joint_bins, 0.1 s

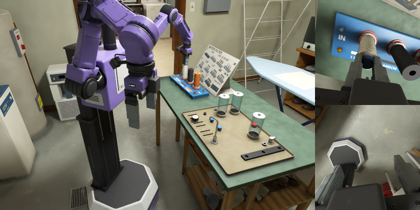R joints 170 -14 -35 100 47 -95 -8, 419 -383 416, 0 0 -100, 0 -100 0, 94. L joints 154 39 -69 84 32 -61 -15, 215 730 171, 0 0 -100, 79 -62 0, 22. Torso joints 726. Base. Camera 653 -813 736, -35 78 -51, 92 40 -1

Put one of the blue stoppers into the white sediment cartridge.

128 128 128 128 128 128 128 255 128 128 128 128 128 128 128 97 128 128 128 128
